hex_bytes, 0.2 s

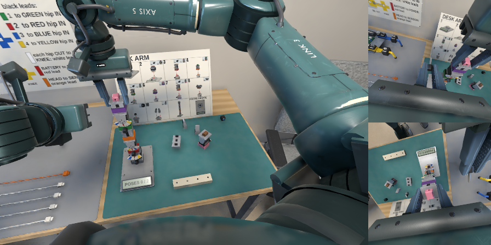R -175 271 355, 1 100 -1, -98 1 -19, 35. L -255 272 302, -16 57 81, 98 1 18, 13. Base. Head -30 45. Camera 563, 0 71 71, 100 0 0

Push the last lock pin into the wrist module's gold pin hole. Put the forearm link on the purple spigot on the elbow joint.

80080386A800800800FED800800800800800800FFF800800800800800
